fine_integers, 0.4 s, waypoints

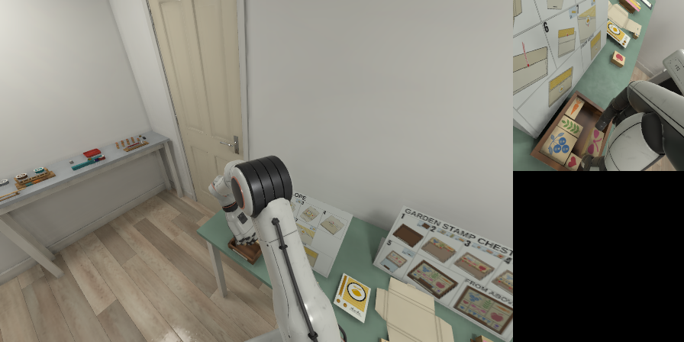R 564 32 83, 16 13 -98, -78 -59 -20, 29, tips 22 32 176, 22 102 178, 9 64 89, -15 61 79, -31 59 72. Base. Camera 26 131 845, 78 -24 -57, -29 -96 0
56429,3197,8282,-26421,13194,-1299,2896,2153,3245,17641,2191,10181,17760,921,6360,8891,-1467,6111,7938,-3119,5940,7214,0,0,0

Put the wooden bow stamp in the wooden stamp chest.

56272,2596,7943,-26446,13167,-1224,1293,2204,4152,17480,2289,9270,17585,918,6362,8882,-1462,6088,7936,-3033,5897,7265,-41,-46,0
